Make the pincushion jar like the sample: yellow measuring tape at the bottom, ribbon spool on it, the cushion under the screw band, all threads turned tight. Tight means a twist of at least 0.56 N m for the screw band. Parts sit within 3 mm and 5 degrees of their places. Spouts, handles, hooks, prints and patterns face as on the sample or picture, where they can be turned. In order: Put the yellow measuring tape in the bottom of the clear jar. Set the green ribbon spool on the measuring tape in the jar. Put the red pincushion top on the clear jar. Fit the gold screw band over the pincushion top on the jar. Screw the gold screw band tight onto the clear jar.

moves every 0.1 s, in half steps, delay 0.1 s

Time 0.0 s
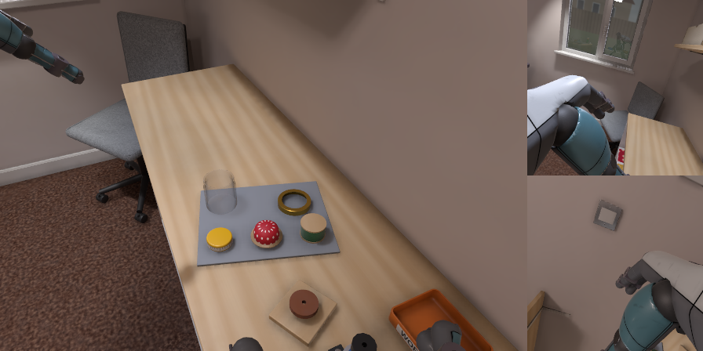C539 R515563281489483598598515514119t521486652i530630654m506630655e475668170 L421545383537565566576520438119t521513652i530370654m506370654e316497362

hold
Li499500500m500502500
Li497500500m500524498
Li494500500m500554482
Li493500499m502567454
Lm503550448
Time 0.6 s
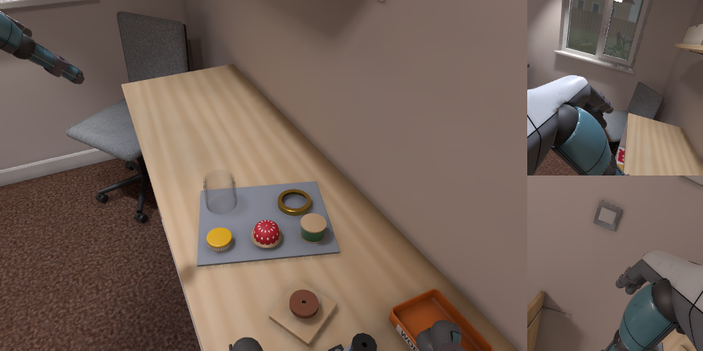C539 R515563281489483598598515514119t521486652i530630654m506630655e475668170 L421545383537565566576520438103t521514652i526371653m505410646e316497362

Lm502523462
Lm501506484
Lm500502492
Li499501500m500500494
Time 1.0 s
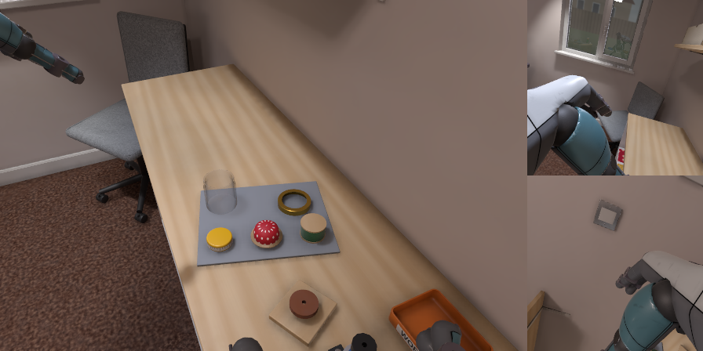C539 R515563281489483598598515514119t521486652i530630654m506630655e475668170 L421545383537565566576520438083t521514652i522375654m508446599e316497362

R496506508497500499500t500503501i500497501m500496500 L509510499498502501500t500497501i499504500e507488493
R486516519492500498500t500504501i500495501m500495500 L524526496495506503500t500493501i500507500e521468481
R477530533485500496500t500505501m500495500 L544546494489510505500t500490501i500507499e540442466
R468540546480500492500t500504501i500495500m500495500 L559560491487514506500t500489501i500507499e557444473
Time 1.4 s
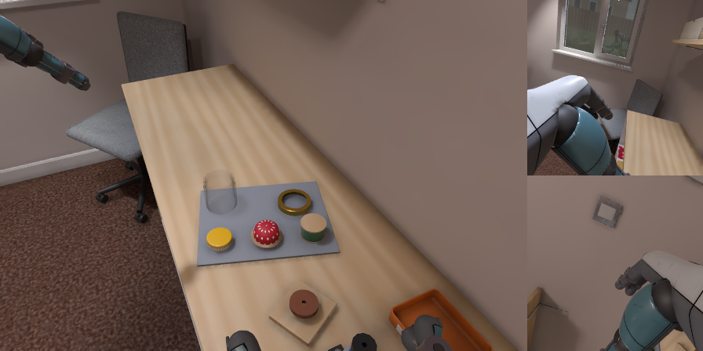C539 R513566284489487598598514513116t521490653i530625655m506626654e475668170 L424549383538568563574520435075t522509653i521382656m508445593e318494361

R462548555477500491500i500499500m500499500 L568570490484516508500t500490500i500507499e569470501
R460552561474500491500t500509502i500495501m500497500 L571576490483516507500t500489500i500508500
R456552564473500492500t500501500i500499500 L572578495481518508500t500489500i500510500e571516544
R456552564473500492500t500502500i500498500m500499500 L572576492483518507500t500489500i500505500e569528552
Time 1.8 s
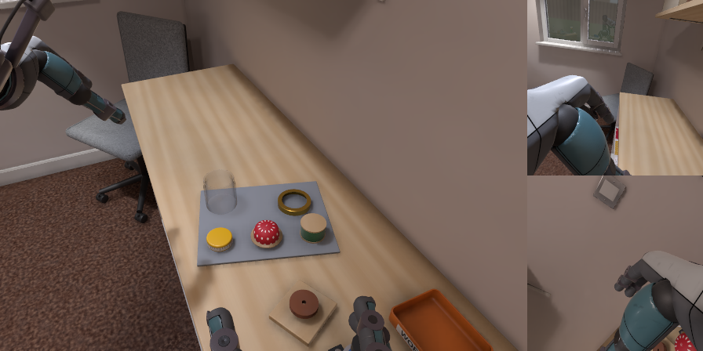C539 R506576295489504599599510511106t521496654i530621655m506623654e476668174 L438564380539576552566516426056t522496653i522392655m508445593e333486359

R455552562473500492500t500508501i500494501m500496500 L573574489483518507500t500490500i500505500
R457554561473500492500t500499499i500501499m500499500 L573576489483518507500t500497500i500504500
R457552561473498492500t500501500i500499500m500498500e514490546 L574576491483518507500t500497500
R457552561473498492500t500495499i500504499m500501500e515488548 L574578491483518507500i500503500m500500499
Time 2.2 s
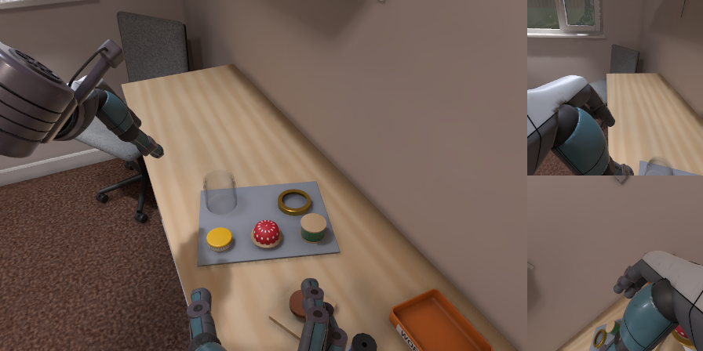C539 R497588308490523597599506509100t521499654i530618655m506620654e477667183 L453580377540583538556511418044t522486653i522399655m508445593e348490368

R456552564473500492500e514488553 L574576491483518507500t500490499i501510499m500500497
R456554564473500492500e509488556 L574576491483518507500t500499500i500501500m501500500
R455552565476500493500e530472545 L568580493486514505500t499500500m500500501
R457554561477500494500e538464537 L558588492489510502500t500503500i499495500e573552535
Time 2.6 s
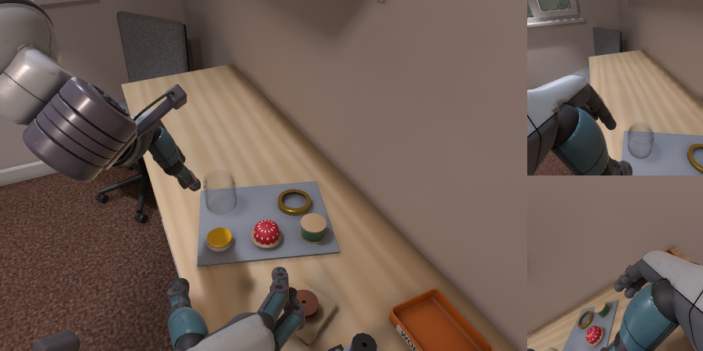C539 R488600320492541591600502508105t521495654i530621655m506621654e479665194 L468596375538589524545504411036t522481653i522404654m509446592e365494372

R465558551482500495500e517482525 L542592493e564568544
R472562541491498497500e487510509 L523594499e556562537
R481556525e477522491 L508580502e539554529
R491542508e482518481 L502556499e523544523
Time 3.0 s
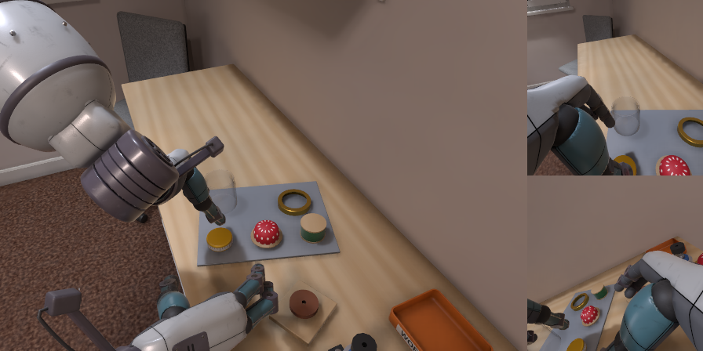C539 R481613330493550586600500508105t521495654i530621655m506621654e482662199 L475616374538591519543502410040t522483653i521401654m508445593e380504378

R499524498 L499532498e510528515
hold
hold
hold
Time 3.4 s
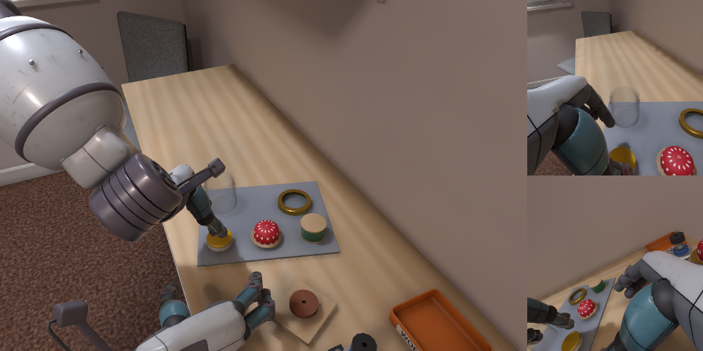C539 R480617331493550586600500508105t521495654i530621655m506621654e480665197 L475621373538590519542501409040t522483653i521401654m508445593e383510381

L500504500
L500520500
L501538502
L504554502
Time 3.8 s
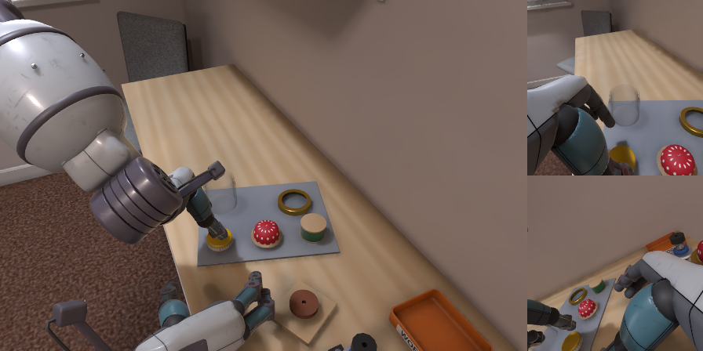C539 R480617330493550586600500508105t521495654i530621655m506621654e480665197 L475624373539590519542501409040t522483653i521401654m508445593e384511381

L504560502502500499500
L503550501e525532512
L501534502e510538518
L499516503
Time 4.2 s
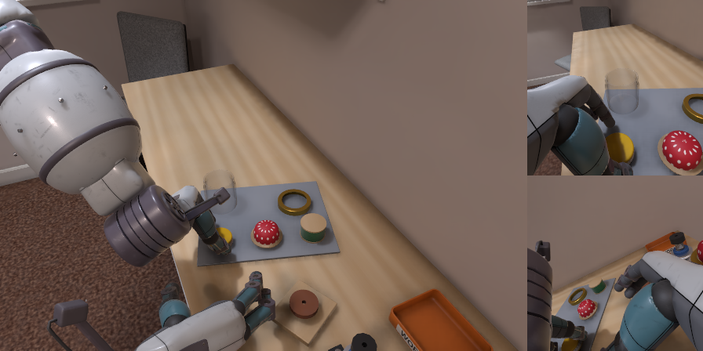C539 R480617331493550586600500508105t521495654i530621655m506621654e480665197 L476635373539590520542501409040t522483653i521401654m508445593e390516383

L498506501
hold
hold
L502502499t500497500i500502500
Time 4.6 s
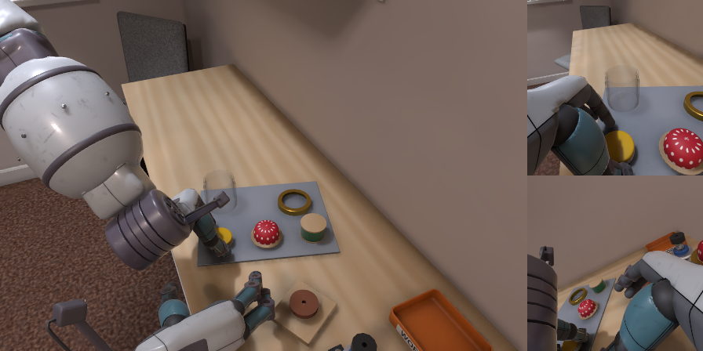C539 R480617331493550586600500508105t521495654i530621655m506621654e480665197 L476636374539590520542501409040t522484653i521401654m508445593e390519385

L503504498t500494500i500505500
hold
L502504499i500505500
Lt500496500i501505500
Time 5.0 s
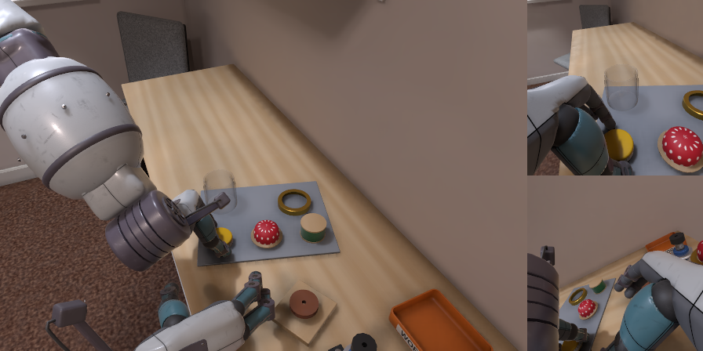C539 R480617330493550586600500508105t521495654i530621655m506621654e480665196 L476636373539590519542501409035t522481653i521405654m508445593e391519384

Lt500496500
Li500504500
L499500503501500502500t500495500i500504500
L499478503
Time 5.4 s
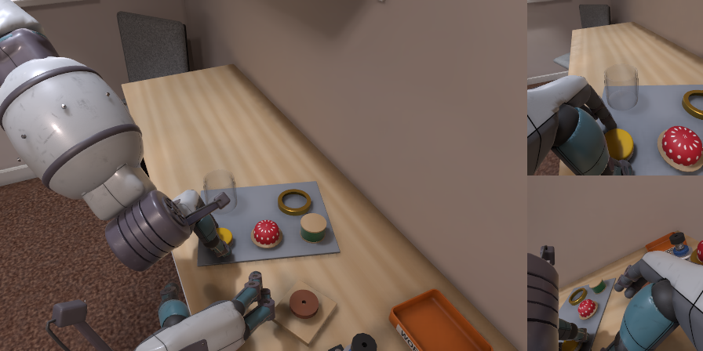C539 R480617330493550586600500508105t521495654i530621655m506621654e480665196 L476636373539590519542501409032t522480653i522409654m508445593e391519384

L499452503t499500500i500500501
L499420506t500493499i501508499m500500498
L497404517t501484497i502517496m500501496
L496418551t502476495i503523494
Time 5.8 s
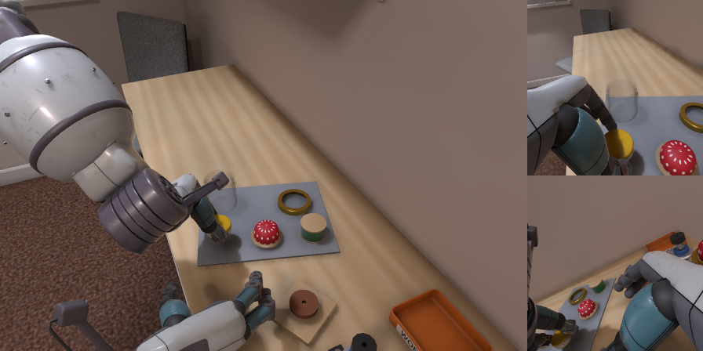C539 R480617331493550586600500509105t521495654i530621655m506621654e480665197 L476625374539590520542501409029t521477653i522411655m508446592e386515383

L494446584m500500496e418508515
L494478605498500501500t502475495i503522495m500500496
L493494604t502476495m500500496
L495500578m500500496
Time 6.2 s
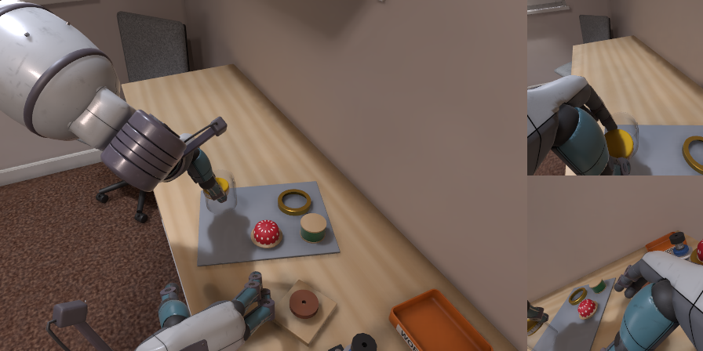C539 R480617331493550586600500509105t521495654i530621655m506621654e480665197 L475615391538590519542501409027t521476653i522412654m508446587e370514385

L497500548
L500498524m501500496
L499500513
Lm500500496
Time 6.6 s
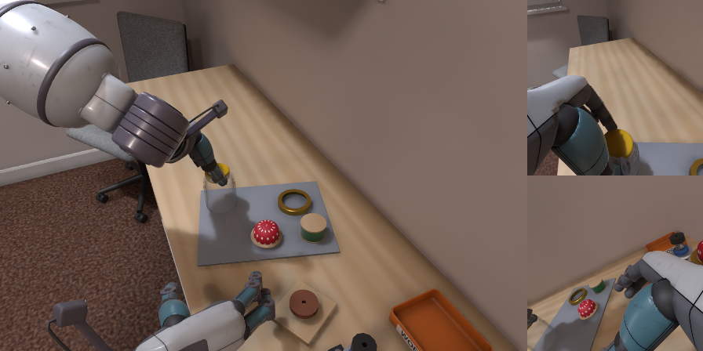C539 R480617330493550586600500508105t521495654i530621655m506621654e480665197 L475614401538590519542501409027t521476653i522411654m509446582e364517387

hold
hold
L503504501497498507500t503477495m500498499
L505510504493498512500
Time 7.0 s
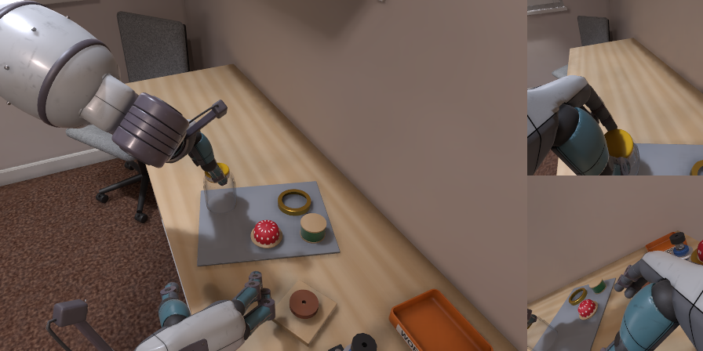C539 R480617331493550586600500508105t521495654i530621655m506621654e480665197 L474615401538590519542501409027t521476653i522412654m509446579e364518387

L508512504495500513500
L505510504495500511500
L502506499497500507500
hold
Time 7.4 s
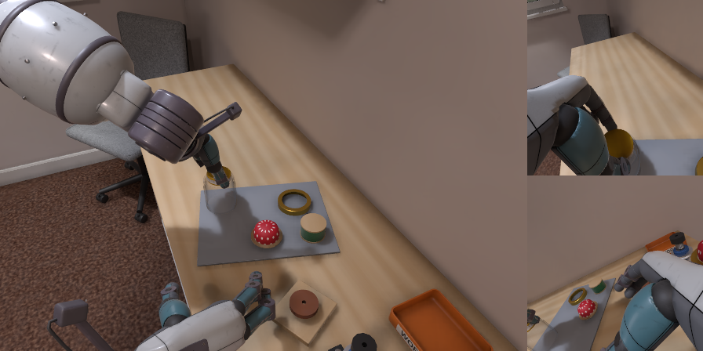C539 R480617331493550586600500508105t521495654i530621655m506621654e480665197 L475617402530594516543501410027t522476653i522411654m509444579e369516386

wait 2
Lt502482497i502517496
Lt501494499i501506499
Lt500501500i500499500
hold
Lt500501500
Li500499500
Lt500503500i499497500
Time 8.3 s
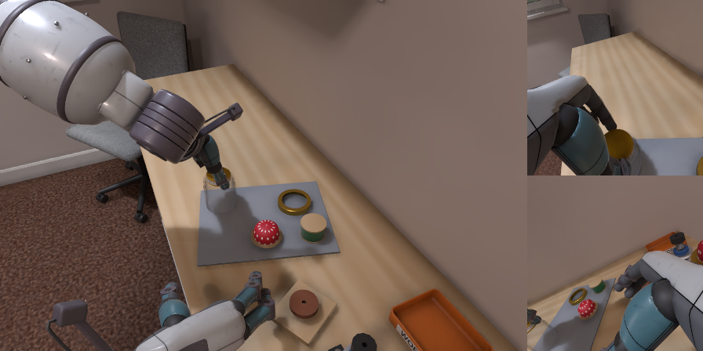C539 R480617331493550586600500508105t521495654i530621655m506621654e480665197 L475617402530594516543502410031t521478653i522409655m509444579e370516386

Lt500506500i499492500m500501504
Lt500507500i500492500m500500507
Lt500504500m500500507
Lt500501500i500498500m500500507
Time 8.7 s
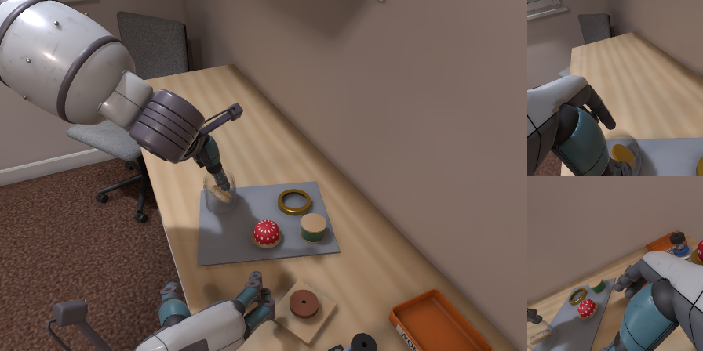C539 R480617331493550586600500508105t521495654i530621655m506621654e480665197 L475617402530594516543502410038t521483653i521403655m509445582e369516386

Lm500501506
Lm500501506
hold
hold
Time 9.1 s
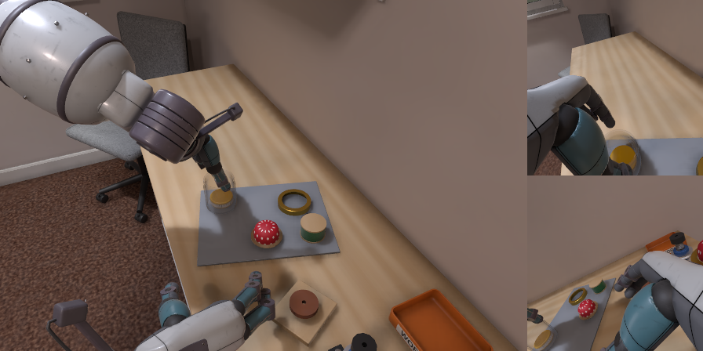C539 R480617331493550586600500508105t521495654i530621655m506621654e480665197 L475617402530594516543502410040t521484653i521401655m509445591e369516386

L501484502498500508500t500503500i500496500
L501468504498500518500t500506500i500494500
R500500500 L498460518498498528500i500494500
L490468536498496536500
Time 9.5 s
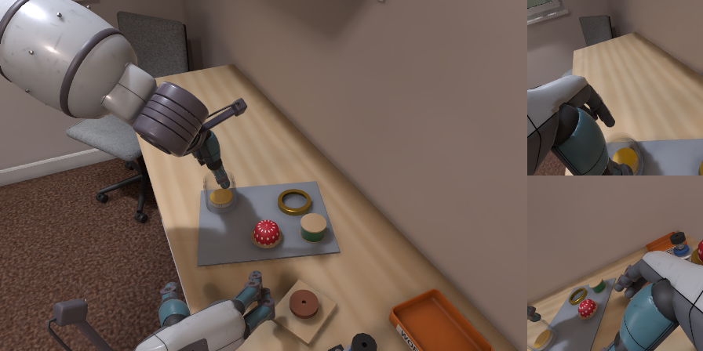C539 R480617331493550586600500508105t521495654i530621655m506621654e480665197 L475614402525596515542503410044t521486653i521398655m509445592e371513385

L486480551497496538500
L484492555498498536500
L486506546498498526500
L490516531500498514500
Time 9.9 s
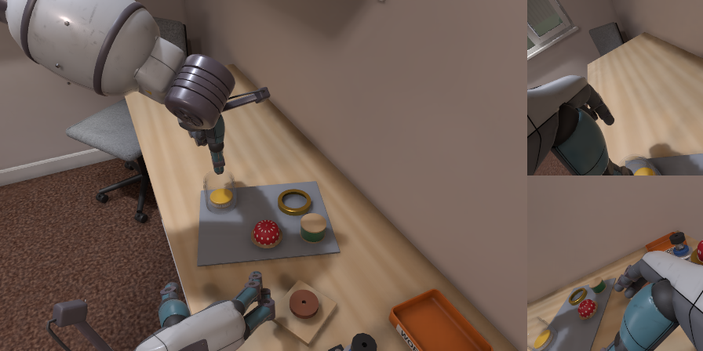C539 R480617331493550586600500508105t521495654i530621655m506621654e480665197 L472610411500599514542512410049t521489653i521394655m509445592e379508381

L493532515e516518509
L498544504
L500556500
L500562500
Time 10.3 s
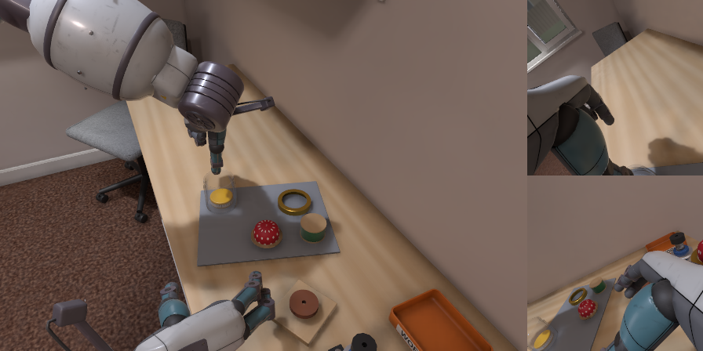C539 R480617331493550586600500508105t521495654i530621655m506621654e480665197 L470615415493599514542515411049t521489653i521394655m509445592e383511382

L500558500
L500548500
L500530500
L500514500500500500500
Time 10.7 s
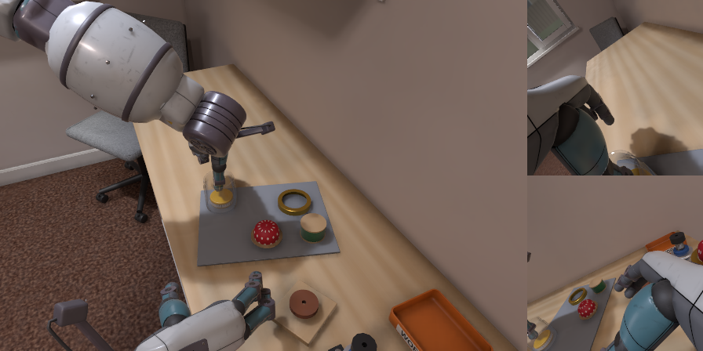C539 R480617331493550586600500508105t521495654i530621655m506621654e480665197 L470627415493599514542515411049t521489653i521394655m509445592e387515383

hold
L500502500
L501502497
L500502493
L500502490
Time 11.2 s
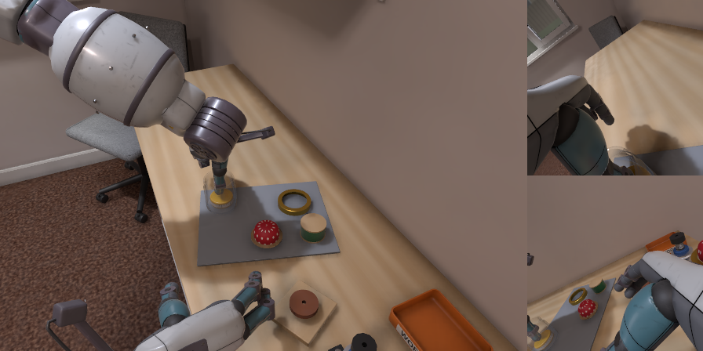C539 R480617331493550586600500508105t521495654i530621655m506621654e480665197 L470629415493599513542515411049t521489653i521394655m509445592e388516384

L499500491
L499496496
L501492497t499502500
L502492499t500501500
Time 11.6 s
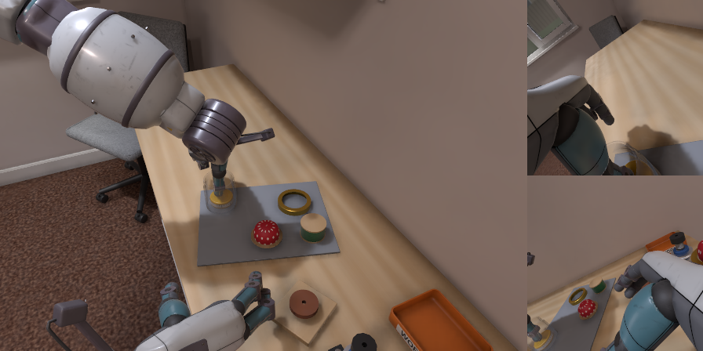C539 R480617331493550586600500508105t521495654i530621655m506621654e480665197 L470629413493599514542515411049t522489653i521394655m509445592e388515383

hold
hold
hold
L498504508
L500506514503500501500
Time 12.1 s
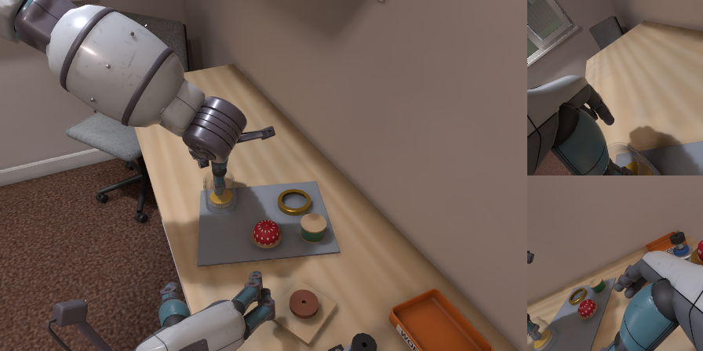C539 R480617331493550586600500508105t521495654i530621655m506621654e480665197 L470628413493599514542515411050t521490653i521394655m509445592e388515383

L499508513
L501508504
hold
hold
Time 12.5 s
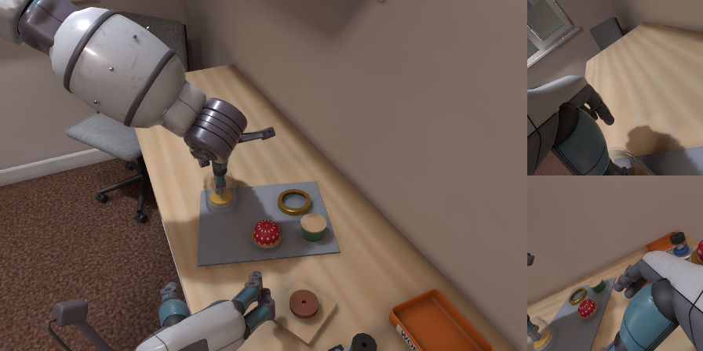C539 R480617331493550586600500508105t521495654i530621655m506621654e480665197 L470629415493599515542516411050t521490653i521394655m509445592e389516383

L501504497
L501504494
L500504493
L499504491
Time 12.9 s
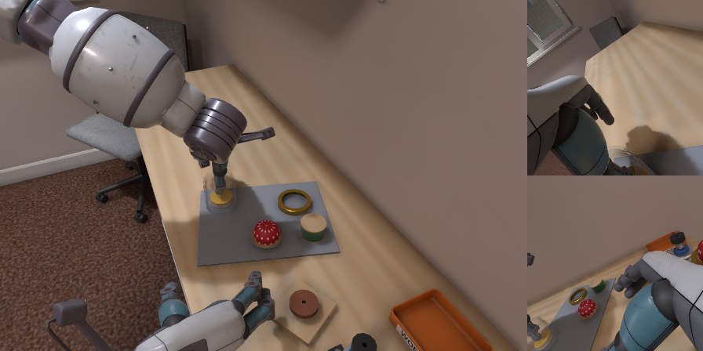C539 R480617331493550586600500508105t521495654i530621655m506621654e480665197 L470629415493599514542516411048t522489653i521394655m509445592e389516383

L499504491
L500504493e499504503
L499498496t499502500
L499494498
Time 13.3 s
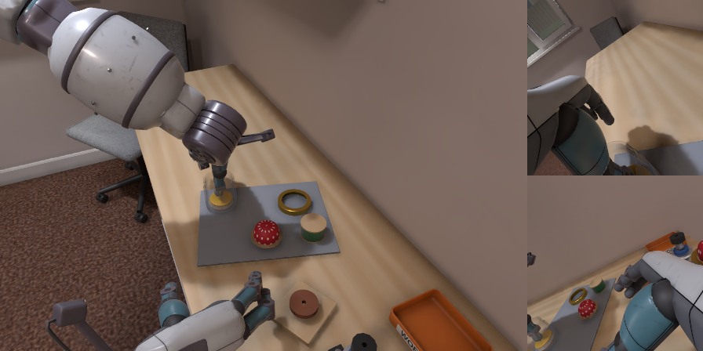C539 R480617331493550586600500508105t521495654i530621655m506621654e480665197 L470629413493599515542516411048t522488653i521394655m509445592e389516383

L500494500t499502500
hold
L500498500t500499500
Lt500499500
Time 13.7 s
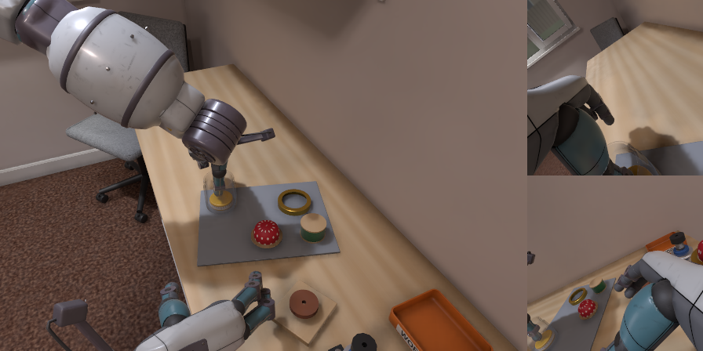C539 R480617331493550586600500508105t521495654i530621655m506621654e480665197 L470628413493599515542516411050t521490653i521394655m509445592e388515383

L500494500t500498500i500502500
L500468500t500495500i500505500
L500440500t500495500
L499428498t500495500i500505500
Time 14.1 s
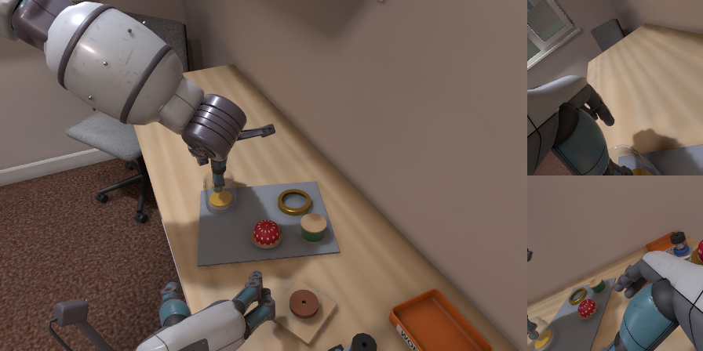C539 R480617331493550586600500508105t521495654i530621655m506621654e480665197 L470624413493599515542516411045t521487653i521397655m509445592e387514383

L502436496499502498500t501494500i501505500
L520458486499506496500t500499500i500501500
L541480475499512491500t500498500i500503500
L564490459499518484500t500501500i500499500e506500498
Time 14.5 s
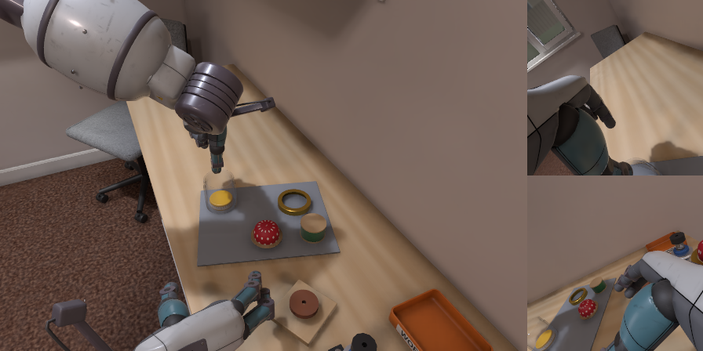C539 R480617331493550586600500509105t521495654i530621655m506621654e480665197 L472612411496599515540515410039t522483653i522402655m509445592e383509381

L579488449498524479500
L585488444498526475500
L589492442498526475500
L590502441498528472500e519514504
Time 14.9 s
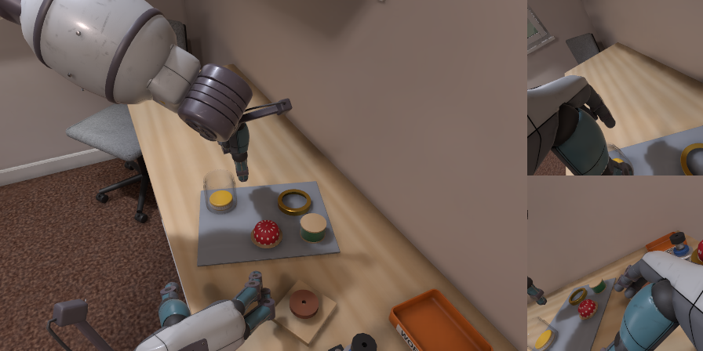C539 R480617331493550586600500508105t521495654i530621655m506621654e480665197 L489610401512598513526509404039t522483653i522401655m509445592e386508380

L593512441498528472500e515542521
L588528445496528473500e520554525
L584540450496526473500e527546518
L579548453499526474500e532540512
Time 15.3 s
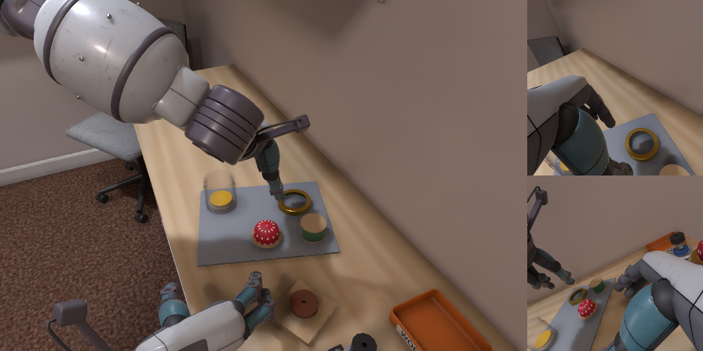C539 R480617331493550586600500508105t521495654i530621655m506621654e480665197 L508614388531595507509504400040t522483653i522401655m509445592e390514382

L572550456498524475500
L554544466498520479500
L536530478497514485500
L517516489499508491500
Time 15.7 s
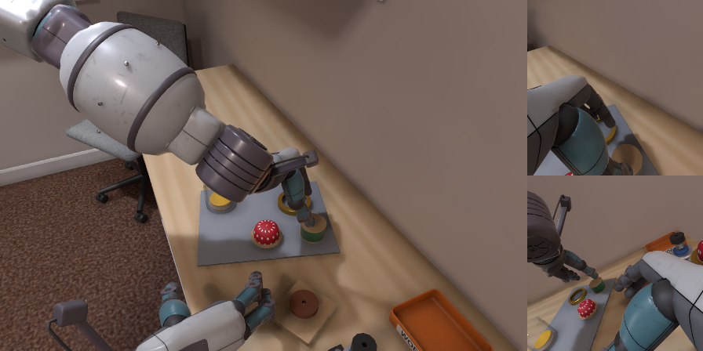C539 R480617331493550586600500508105t521495654i530621655m506621654e480665197 L522623380544590500494503400040t522483653i522401655m509445592e398521383

hold
hold
L500500500
L500504500
L502520499500498500500
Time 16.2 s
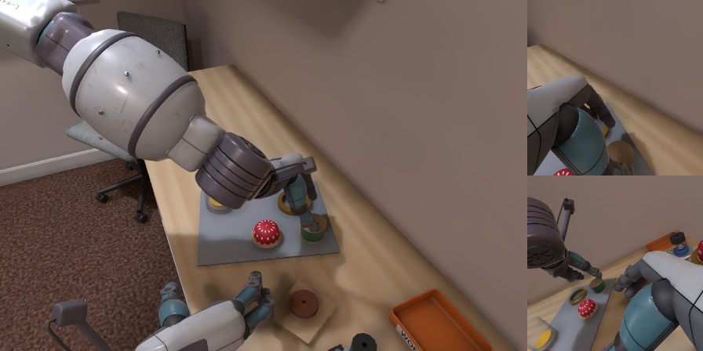C539 R480617331493550586600500508105t521495654i530621655m506621654e480665197 L523624379547588499492503400040t522483653i522401655m509445592e398523384

L502538499
L504544499
L503534501
L502520499
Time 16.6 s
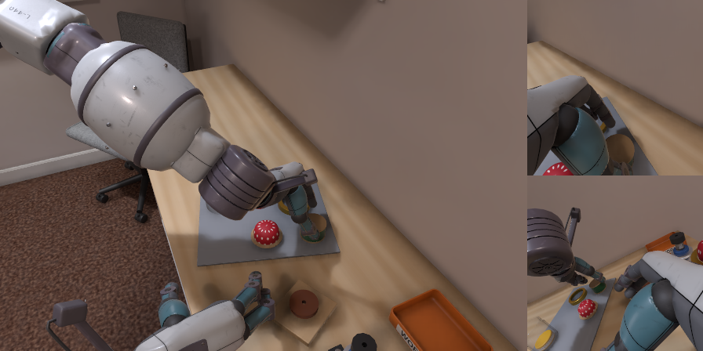C539 R480617331493550586600500508105t521495654i530621655m506621654e480665197 L524630378546589499492503400040t522483653i522401655m509445592e401525384

hold
hold
hold
L498500501t500498500i500502500
L498502501t500495500i500505500
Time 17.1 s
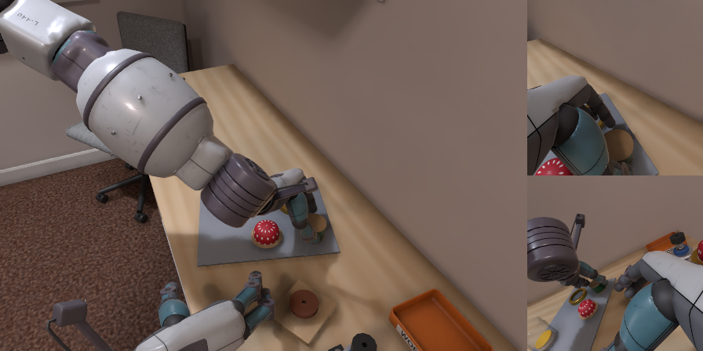C539 R480617331493550586600500508105t521495654i530621655m506621654e480665197 L524632378546589499492503400040t522483653i522401655m509445592e402527384

hold
Lt500496500i500505500
Lt499496500i500505500
Li500505500
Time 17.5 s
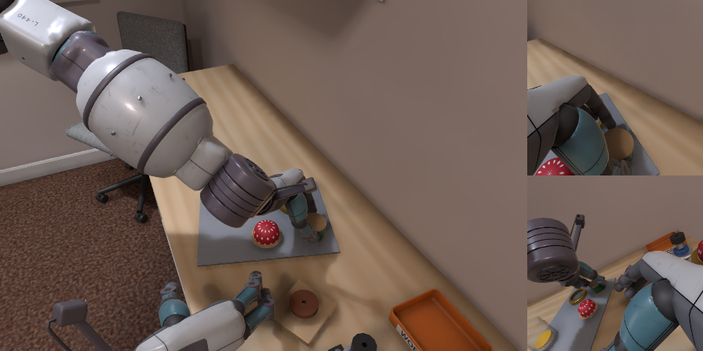C539 R480617331493550586600500508105t521495654i530621655m506621654e480665197 L524633378547589499492503400033t522479653i522406655m509445592e402527384

Lt500496500i501505500
L498498501
L486484505t502487498i502513498m500500497
L472466512t502478496i503521495m500501496
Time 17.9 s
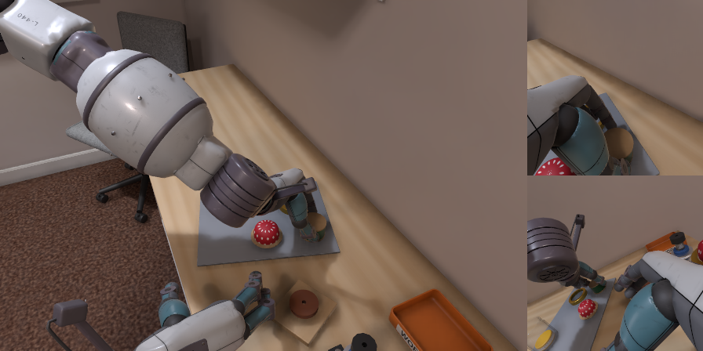C539 R480617331493550586600500508105t521495654i530621655m506621654e480665197 L524633378546589499492503400030t521477653i522409655m509445592e402527384

L455442519t502477495i503522494e430480514
L441430523t502475495i503524494m500500496e412482516
L432428527m500500496e399486518
L427434531m500500496
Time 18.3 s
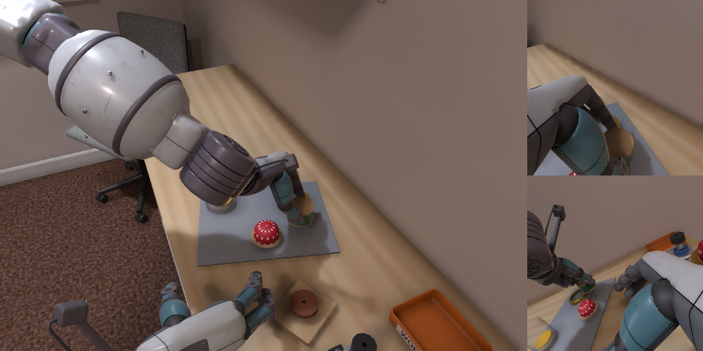C539 R480617331493550586600500509105t521495654i530621655m506621654e480665197 L515622382547588499493503400027t521476653i523411654m509446588e389523387

L420450535m500500496
L412470538
L404488541m500500496
L406496543
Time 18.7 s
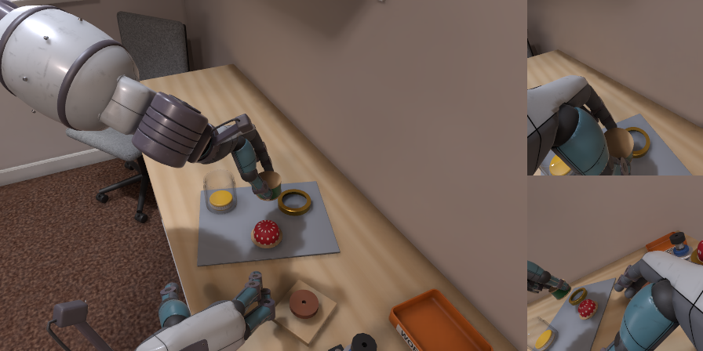C539 R480617331493550586600500509105t521495654i530621655m506621654e480665196 L499611389547588499493503400028t521476653i522411654m509446583e366524390

L409502540m500499497
L416502536e390586510
L438502526
L461502517
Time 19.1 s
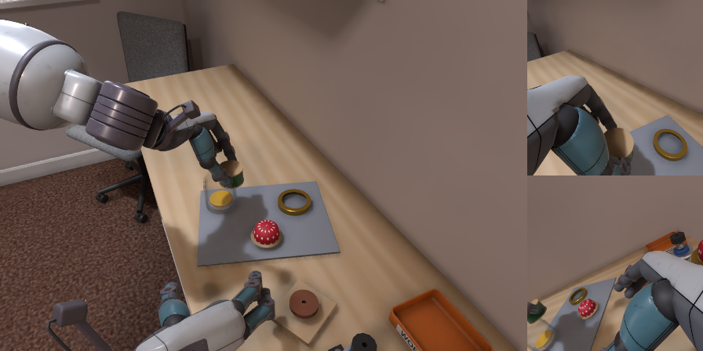C539 R480617331493550586600500509105t521495654i530621655m506621654e480665197 L480610398547588500493503400028t521476653i522411654m509445580e341538393

L482502510
L492500503
hold
L498500501
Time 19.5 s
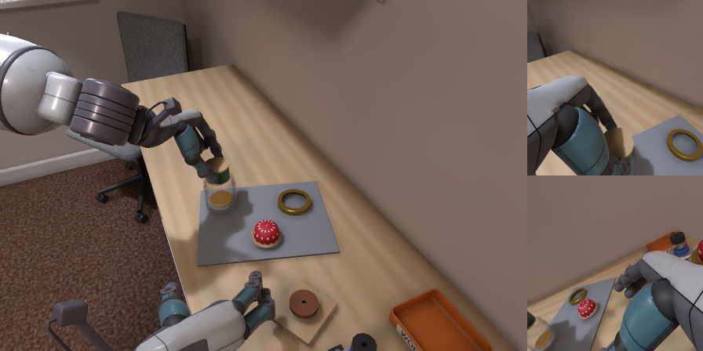C539 R480617331493550586600500509105t521495654i530621655m506621654e480665197 L474611400547588500493503400028t521476653i522411654m509445579e334546394

hold
hold
L501514504
L502526506
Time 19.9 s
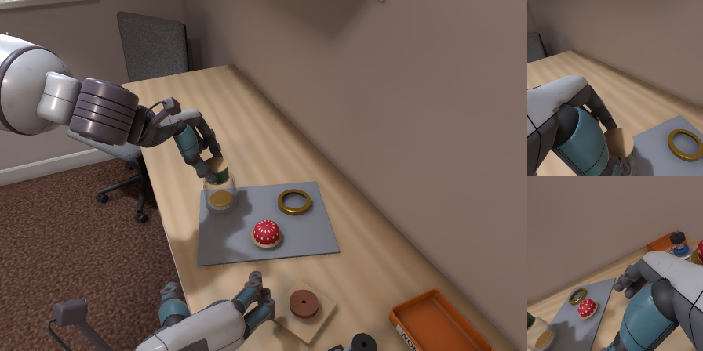C539 R480617331493550586600500508105t521495654i530621655m506621654e480665197 L474611401547588500493503400028t521476653i522411654m509445579e334546394

L502534506
L499528503
L498522501
hold
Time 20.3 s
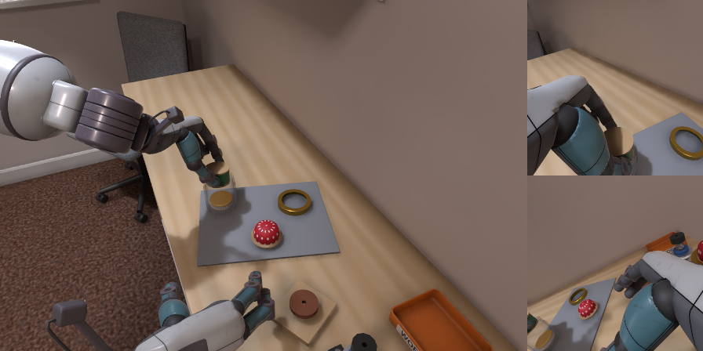C539 R480617331493550586600500508105t521495654i530621655m506621654e480665197 L474615402547588500493503400029t523477653i522410654m509445579e334547394

hold
hold
hold
hold
